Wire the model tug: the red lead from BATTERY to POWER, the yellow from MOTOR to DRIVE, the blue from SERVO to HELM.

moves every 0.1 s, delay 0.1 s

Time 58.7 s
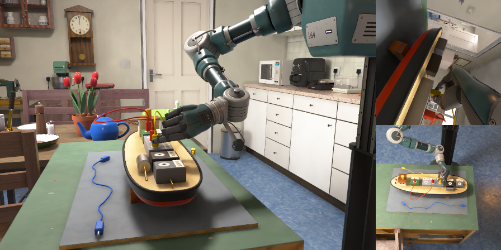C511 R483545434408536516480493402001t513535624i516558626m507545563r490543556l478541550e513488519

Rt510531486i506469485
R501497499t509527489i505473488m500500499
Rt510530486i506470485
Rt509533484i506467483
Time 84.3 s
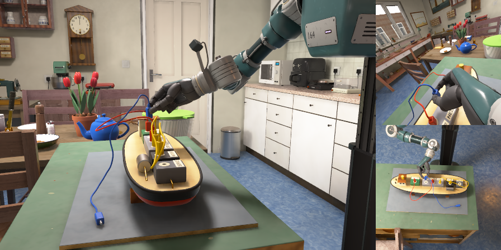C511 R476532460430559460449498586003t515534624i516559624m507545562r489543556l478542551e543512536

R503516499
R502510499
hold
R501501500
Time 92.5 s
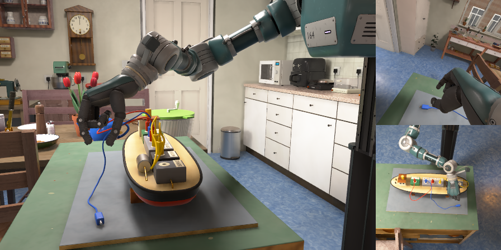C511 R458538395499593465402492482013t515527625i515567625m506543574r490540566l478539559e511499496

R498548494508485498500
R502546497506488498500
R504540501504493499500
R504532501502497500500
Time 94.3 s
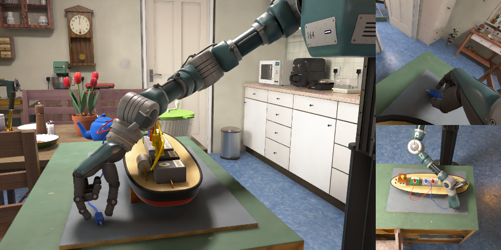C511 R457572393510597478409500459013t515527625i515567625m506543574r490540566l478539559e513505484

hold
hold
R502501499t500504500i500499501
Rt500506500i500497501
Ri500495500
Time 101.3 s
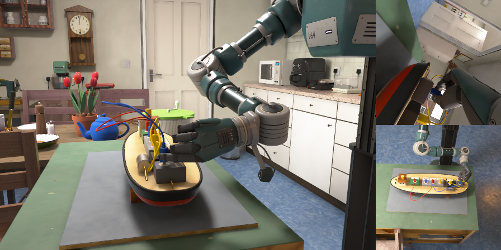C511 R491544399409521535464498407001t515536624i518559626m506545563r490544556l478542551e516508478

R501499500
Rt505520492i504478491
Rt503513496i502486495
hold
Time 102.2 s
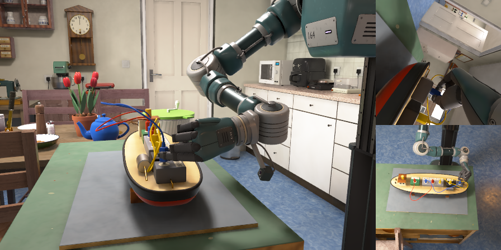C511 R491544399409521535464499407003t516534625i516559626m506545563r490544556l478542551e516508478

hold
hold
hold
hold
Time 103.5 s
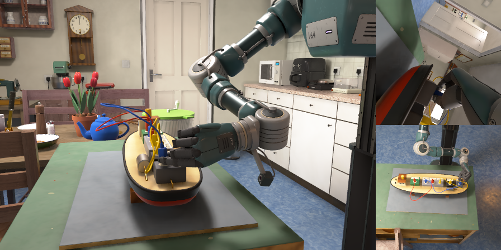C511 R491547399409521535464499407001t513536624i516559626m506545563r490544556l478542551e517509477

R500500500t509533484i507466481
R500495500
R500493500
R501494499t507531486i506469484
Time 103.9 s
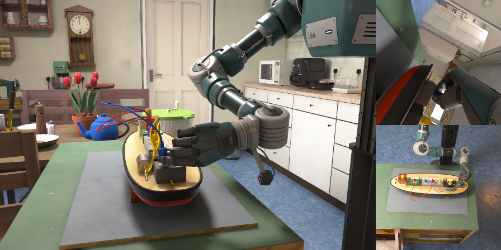C511 R491546399409521535464499407001t515535625i516558625m506545563r490544556l478542551e517509478

Rt505526489i505474488
Rt505530487i505471486
Rt504523491i504478490
R501500500t503516495i503484494m500501499l500501500
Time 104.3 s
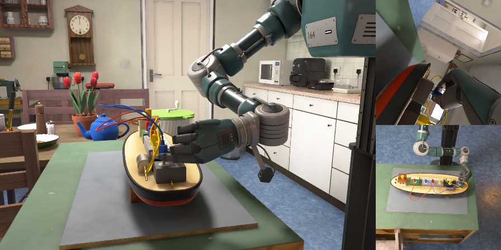C511 R491545399409521535464499407002t516535625i516559625m506545563r490544556l478542551e516509478

Ri502483493
R501500500
Rt503517494m500500501
hold
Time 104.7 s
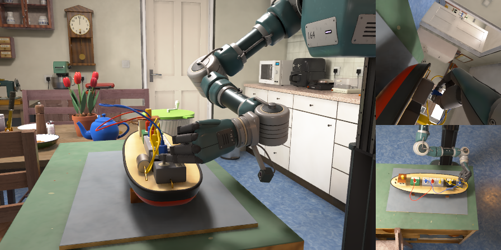C511 R491545399409521535464499407003t517534625i517558625m506546562r490544556l478542551e516509478

hold
hold
R502500499501500500500
R502500498
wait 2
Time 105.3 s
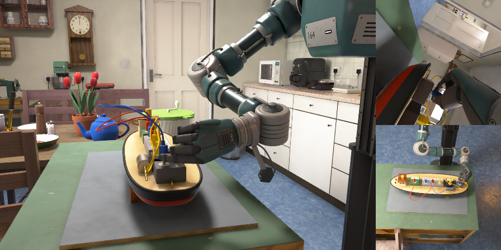C511 R491545399409521535464500407003t517534625i516558625m506546563r490544556l478542551e516509477

hold
hold
R501500499501500499500
R501500499502500499500t502520493i502482493l501499500
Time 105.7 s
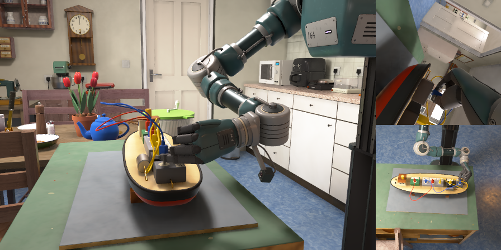C511 R491545399409521535464500407003t517534625i516558625m506546563r490544556l478542551e516509477

R501502499
R502504500i503482493
R502506500
R502508501t505524491i504478491
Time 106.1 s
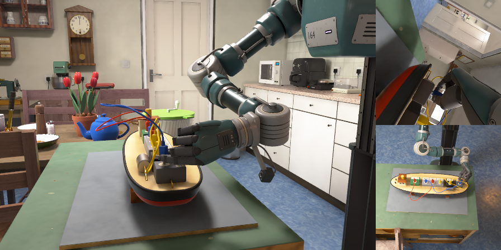C511 R491545399409521536464502407003t515534625i516558625m506546563r490544556l478542551e517509477

R501509501t506528489i505474488
R501509501t508531486i506470485
R502510502t509533484i506466481
R502511502t512536481i508463479e501501499
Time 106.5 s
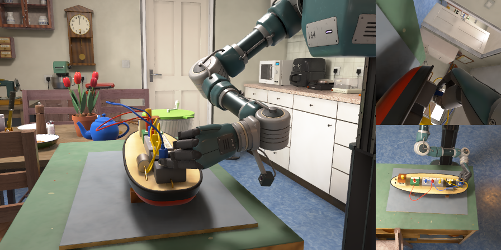C511 R491547399409520536464501407001t511536624i516559626m506546563r490544556l478542551e517510477

Rt514538480i509462477
Rt516537480
R501502499t517537480
R500497498
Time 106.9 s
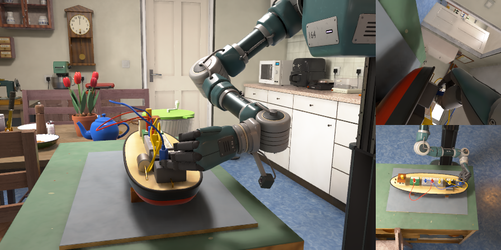C511 R491548399409520536464501407000t508537623i516558625m506546563r490544556l478542551e517510477

R500495497
R501495498
Rt515539479i508464479
hold
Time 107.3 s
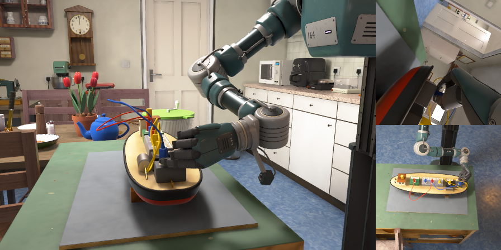C511 R491547399409521536464502407002t512535624i516557625m506546563r490544556l478542551e517509477

hold
hold
hold
R501499498
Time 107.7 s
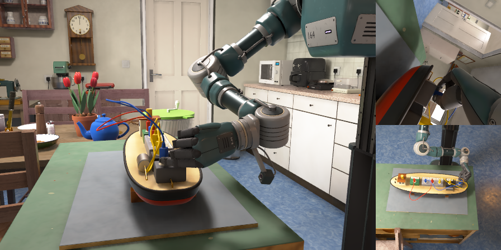C511 R491546399409521536464502407002t513535624i516558625m506546563r490544556l478542551e517509477

R500498499t510531486i505472486
Rt504511497i502490497
Rt500499500i500501500
Rt499499500i499501500
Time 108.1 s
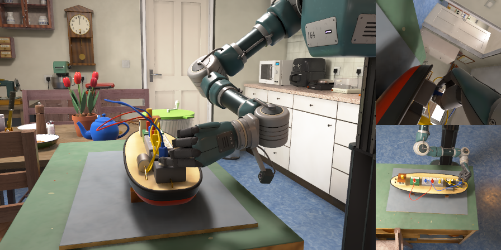C511 R491546399409521536464502407003t514534625i517558626m506546563r490544556l478542551e517509477

Rt500499500i499502500
Rt500499499i499502499
Rt500495499i499505499m500499502r500499501l500499501
Rt501493499i499507500m500498506r500497503l501497503
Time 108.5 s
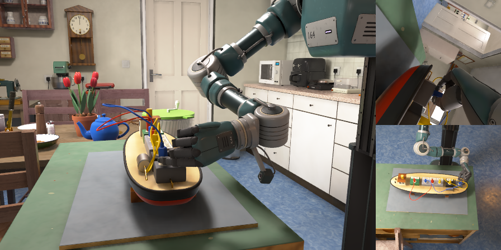C511 R491546399409521536464502407007t514531625i516561625m506546563r490544556l478542551e516509477

Rt501495500i499505501m500499504r501496505l500499504
Rt501499500m500498505r500498506l500499503
Rm500498504l501500506
Rm500498504
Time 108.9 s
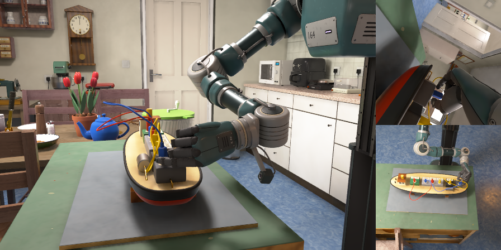C511 R491546399409521536464502407014t514526624i515567626m506543569r490540561l478540555e516509477

Rm500500502r500500502
Rm500501502r500500502
Rr500500502l500500501
Rm500501502r500500502
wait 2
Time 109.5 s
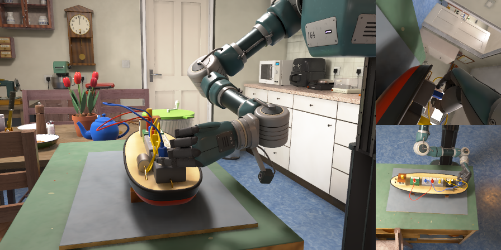C511 R491546399409521536464502407013t514527624i515567626m507543573r490540565l479539560e517509477

Rm500501501
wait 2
R501499501500499500500
R500497501499497500500
R499494503499495499500
R499492504498494499500
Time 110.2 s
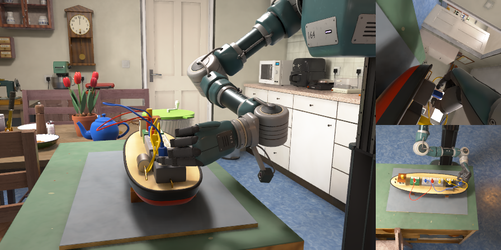C511 R491546399408521534465502406014t514527624i515567626m507544574r490540566l479539560e516508478

R499493503498495499500
R500495502499496499500
hold
R501499499500499500500
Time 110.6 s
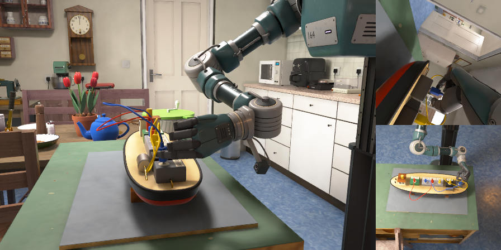C511 R490543400407524527472500404014t514527624i515567626m507544574r490540566l479539560e514506483

R501500499
Rt501504501i501493500
hold
Rt501505500i501493500
Rt500506500i501493500
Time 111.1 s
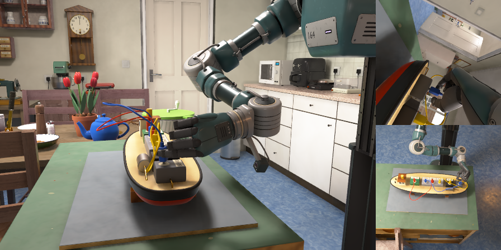C511 R490543400406524526473500404009t515529625i516562626m507544574r490540566l479539560e514505484

Rt500506500i501493500
Rt500502499i500496499
Rt501511496i502487495m500500499r500500499l500500499
Rt502522491i504477489m500500497r500500497l500500497
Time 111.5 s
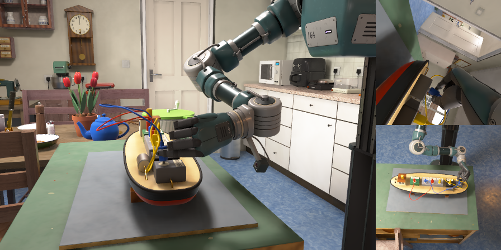C511 R490543400406524526473500404004t515532625i516559627m507544574r490540566l479539560e514505484

Rt503529488i506472486l501500497
Rm500500497r500500497
Ri506472486m500500497r500500497l501501498
Rm500500497l500500498
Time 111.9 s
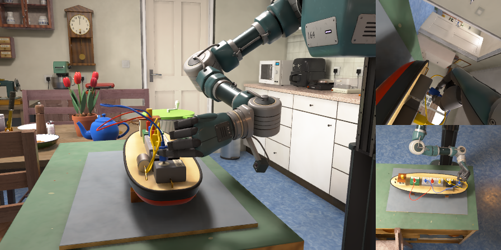C511 R490543400407524526473500404002t515533624i516557626m507544571r490540563l479539557e514505484

Rm500500497r500500497l500500498
Rm500500497r500501497l500500498
hold
Rm500500497r500501498l500501498
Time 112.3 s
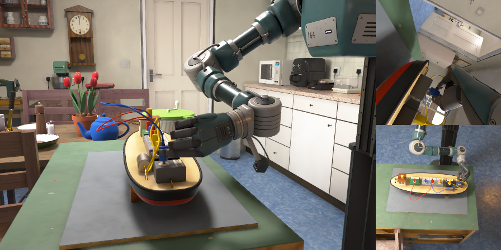C511 R490543400406524526473500404002t515533624i516557626m507544567r490540559l479540554e514505484

hold
Rm500500497r500501498l500501498
hold
hold
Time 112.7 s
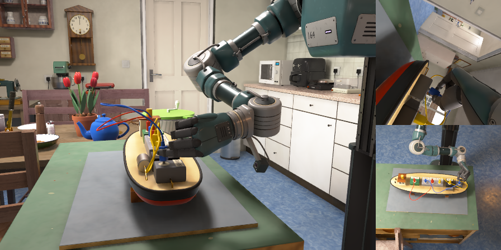C511 R490543400406524526473500404002t515533624i516557626m507544564r490541557l478541552e514505484

Rm500501499r499501499l500501499
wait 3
R502500499501500500500
hold
hold
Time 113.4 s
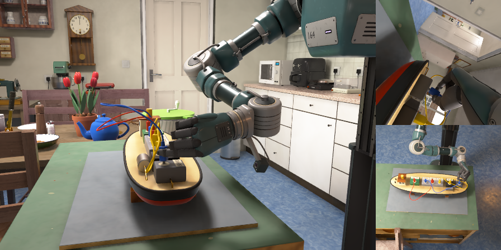C511 R490543400407524526473500404002t515533624i516557626m507545563r490542556l478542551e514505484

hold
R501500499
hold
hold
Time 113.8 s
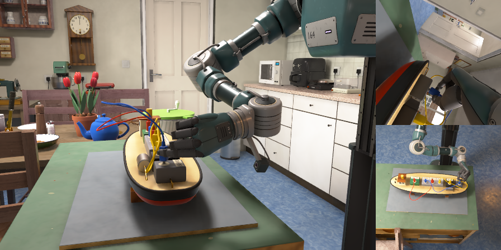C511 R490543400407524527473501404003t515533624i516557626m507545563r490542556l478542551e514505483

hold
Rt504532485i507468483r500501500
R502501500t505537481i508463478
R502503500t505538480i508462477
R502505500
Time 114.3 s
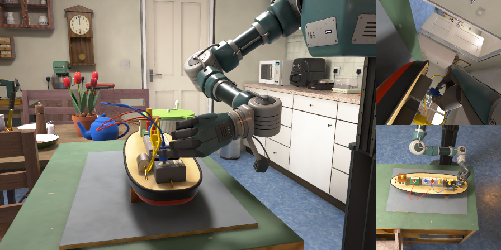C511 R490543400406524526473501404002t515534624i516557626m507545563r490543556l478542551e514505483

R502507500
R502508501
R502509501501500499500
R502510502
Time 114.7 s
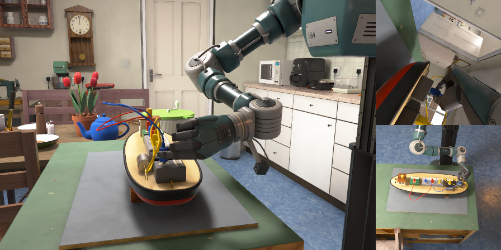C511 R490544400406523526473500404001t513536623i516559626m507545563r490543556l478542551e514506483

R502511503t510534482i509459475
R501511503e500501500
R501510503
R501508502t512534482i509460476
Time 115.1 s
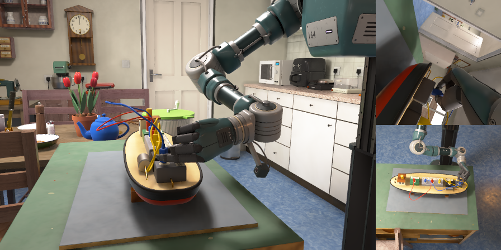C511 R490545400406523526473500404000t508537622i516559626m507545563r490543556l478542551e514507483

R501503500
R500497499
R500496499
hold
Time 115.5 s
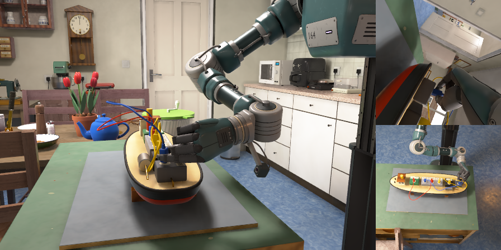C511 R490545400406524526473500404000t508537622i516559626m507545563r490543556l478542551e514506483

hold
hold
R501499499
R501500500
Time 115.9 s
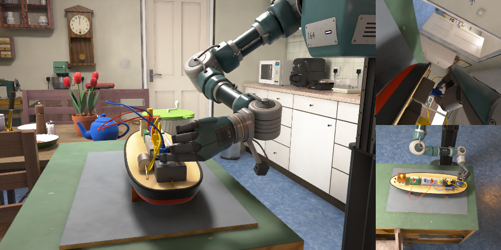C511 R490545400407524527473501404001t509536623i516559626m507545563r490543556l478542551e514506483

hold
Rt509535482
hold
hold
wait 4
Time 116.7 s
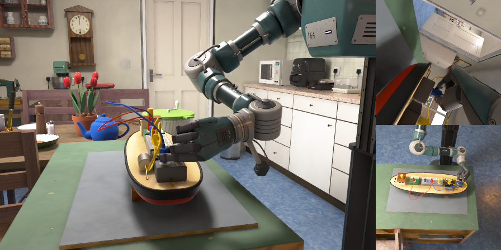C511 R490545400407524526473501404000t509536623i516559626m507545563r490543556l478542551e514506483

R501500502
R502499503t507527488i506469484
Rt502510497i502488496
Rt500499500i500501500
hold
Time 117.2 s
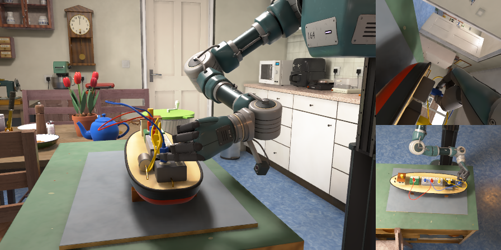C511 R490545401407524526473501404001t509536623i516559626m507545563r490543556l478542551e514506484

Rt500498500i500501500
Rt500498499i500501499
Rt500494500i499504499m500500502r500499501l500499501
R501500500t503494501i499504499r500499502
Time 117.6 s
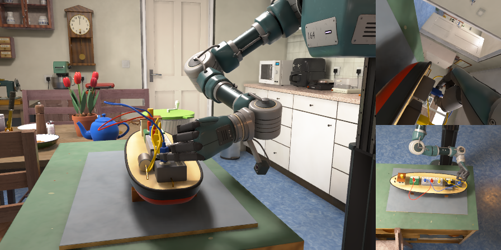C511 R490545401407524527473501404005t509534623i516563626m507545563r490543556l478542551e514506484

Rt504496502m500499507r500498506l501498505
Rt505499501i500501500m500497506r500499504l501499503
Ri500499500m499499507l501499506
Rt502500500m499500505r500498503
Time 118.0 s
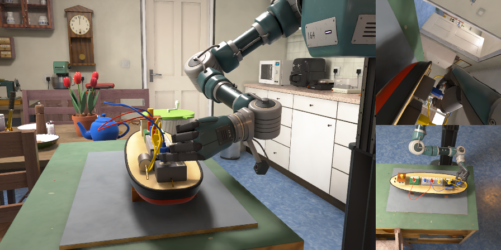C511 R490545402407524527473501404012t513528624i515567625m507543569r490541561l478540555e514506484

Rr500498504l501499504
R501497499499500496500l500500502
R500494499497500492500m500500501r500500502l500500501
R499491499496500488500r500501501
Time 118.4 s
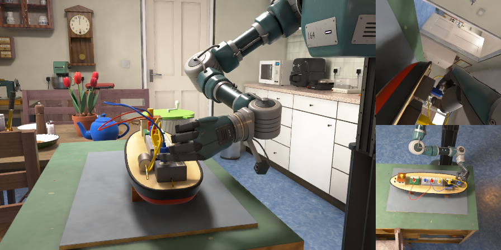C511 R490545401407526526473501404011t515528624i515566625m506543573r490539564l479539559e514506485

R499490499495500485500r500501501e495490511
R499488500495501483500r500501501e494488512
R499488499494501483500
R500490499495500485500
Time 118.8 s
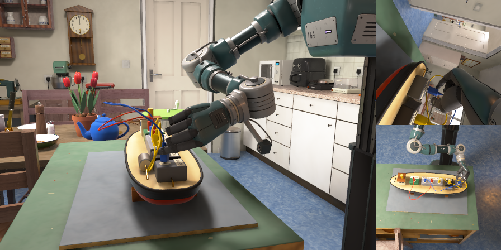C511 R490541401414545525473500404011t515528624i515566625m506543574r490540566l478539559e512502489

R501492499496500489500
R500495500498500494500
hold
hold
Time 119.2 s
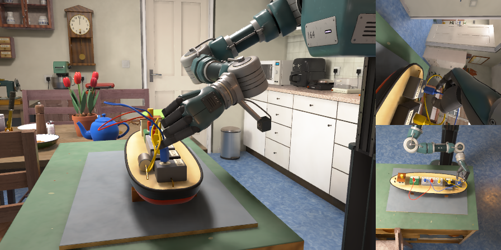C511 R490539401423560522472499404011t515528624i515566625m506543574r490540566l478539559e511500492

hold
Rt500504500i500495500
R502500498
Rt500504500i500495500
Rt500503500i501494500
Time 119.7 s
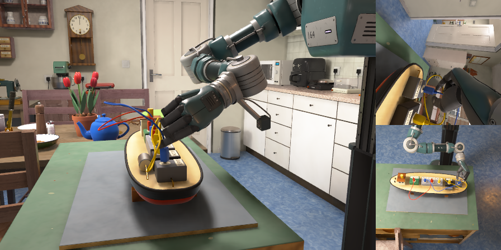C511 R490539401423560522472499404007t515531624i515562626m506543574r490540566l478539559e511500492

Rt500503500i501495500
Rt500503500i501494500
Rt500504500i500494500
Rt500504500i500494499
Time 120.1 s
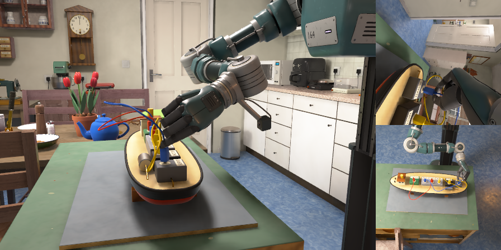C511 R490539401423560522472499404000t515535624i516556626m506543574r490540566l478539559e511500492

Rt500501500i500497499
Rt501510496i502487495m500500499r500500499l501500499
Rt502521492i504478490m500500497r500500497l501500497
Rt503524490i505474488
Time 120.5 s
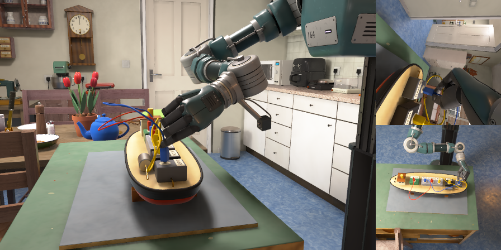C511 R490539401423560522472499404000t515536624i516554626m506543574r490540566l479539559e511500492

Rt501516495i503482493m500500497r500500497l501500497
Rt501514495i502485494m500500497r500500497l501500498
Rt501517494i502482492m500500497l500500498
Rt501520492i502478490m500500497r500500497l500500498
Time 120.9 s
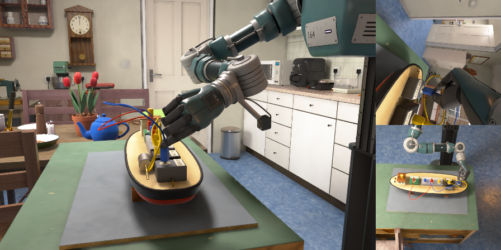C511 R490538401423560522472499404000t516537624i518553626m506543570r490540562l479539556e511500492

Rt502513496i503485495m500500497l500500498
Rt502516495i503482493m500500497r500501497l500501498
Rt502519493i503479491m500500497l500501498
Rt502523491i504477489
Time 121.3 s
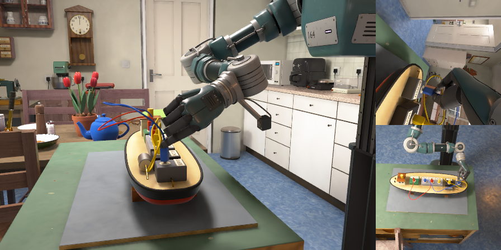C511 R490539401423560522472499404000t515536624i517552626m506543566r490540559l479540553e511500492

Rt502520493i504479491m500501498r500501498l500501499
Rt503523491i505477489l500501499
Rt503525490i505474488m500501499r499501499
Rt504528488i506471486r499502499
Rt504529487i506470485
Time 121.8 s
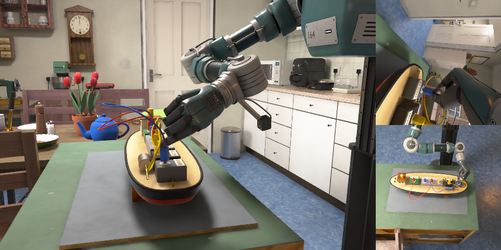C511 R490539401423560522472499404000t515536624i516552626m506544563r490541556l478541551e511500492

Rt504530487i506471485
hold
hold
hold
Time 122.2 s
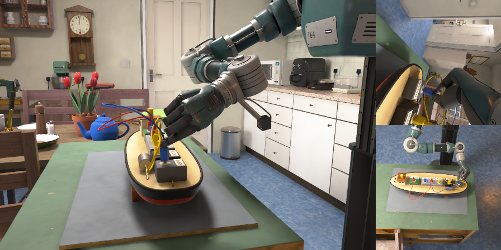C511 R490539401423560522472499404000t515536625i517551625m506545563r490543556l478541551e511500492

R502501499t504532486i506470484
R502501498t504533485i507469483
R502503499
R502505499
R501506500
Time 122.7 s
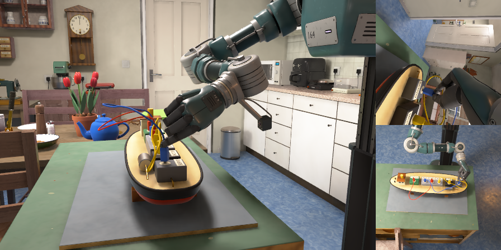C511 R490539401423560522472499404000t514536625i517551626m506545563r490543556l478541551e511500492

R501508501
R500510501i506470483
R500511502
R500511502t506528486
